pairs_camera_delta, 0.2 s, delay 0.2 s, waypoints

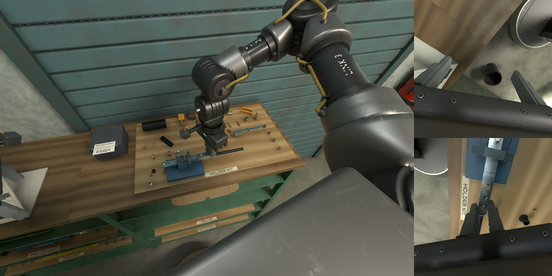R 13 47 612, 0 64 77, -60 -61 52, 17. L -460 137 411, 0 64 76, 64 58 -50, 110. Base. Head -27 50. Camera 594, 0 -64 -76

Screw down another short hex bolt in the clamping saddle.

R: position x=+0 y=-2 z=+1 rotation rx=+0.0 ry=+20.4 rz=+24.4 grip=-17 | L: position x=+0 y=+1 z=+0 | base forward=+0 left=+0 turn_left=+0.0 | head pan=+0.2 tilt=+0.0
